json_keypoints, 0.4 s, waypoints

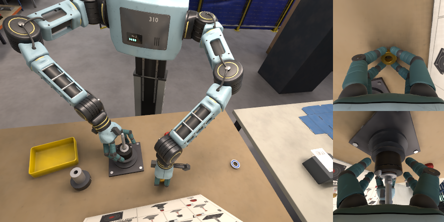R 482 0 926, 14 53 -84, -97 26 0, 70, tips 19 -43 131, 19 43 131, -19 43 131, -19 -43 131. L 542 168 864, 0 0 -100, 100 4 0, 5, tips 19 11 129, 19 -11 129, -19 -12 130, -19 13 130. Base. Camera 814 144 1544, -69 0 -73, -12 99 11
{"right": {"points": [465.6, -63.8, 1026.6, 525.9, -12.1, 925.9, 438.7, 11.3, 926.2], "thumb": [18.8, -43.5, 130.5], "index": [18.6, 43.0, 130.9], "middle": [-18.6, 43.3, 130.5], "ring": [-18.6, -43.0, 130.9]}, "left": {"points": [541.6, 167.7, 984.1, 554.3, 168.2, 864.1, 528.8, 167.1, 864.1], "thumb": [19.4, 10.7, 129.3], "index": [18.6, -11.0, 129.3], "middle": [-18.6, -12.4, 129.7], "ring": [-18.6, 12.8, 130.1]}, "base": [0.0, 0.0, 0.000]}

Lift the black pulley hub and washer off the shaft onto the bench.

{"right": {"points": [465.7, -63.8, 1026.4, 524.6, -11.8, 925.8, 440.3, 10.9, 926.1], "thumb": [18.8, -39.9, 130.5], "index": [18.6, 40.0, 130.9], "middle": [-18.6, 40.0, 130.5], "ring": [-18.6, -39.8, 130.9]}, "left": {"points": [541.2, 166.9, 983.8, 551.5, 167.7, 863.8, 531.6, 166.9, 863.7], "thumb": [18.6, 5.4, 127.1], "index": [18.6, 0.5, 123.9], "middle": [-18.6, -1.0, 124.7], "ring": [-18.6, -1.3, 123.9]}, "base": [0.1, 0.0, 0.000]}
